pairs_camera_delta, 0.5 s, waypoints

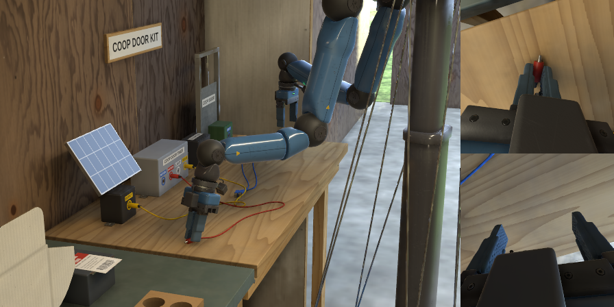R 216 -123 2686, 1 96 27, 52 -24 82, 94. L -98 217 1868, -21 98 5, -69 -19 69, 13. Base. Camera 732, -1 -96 -27

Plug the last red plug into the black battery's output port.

R: position x=+0 y=+0 z=+0 | L: position x=+0 y=-29 z=+3 rotation rx=-0.2 ry=+0.1 rz=+0.1 grip=-12 | base forward=+0 left=+0 turn_left=+0.0
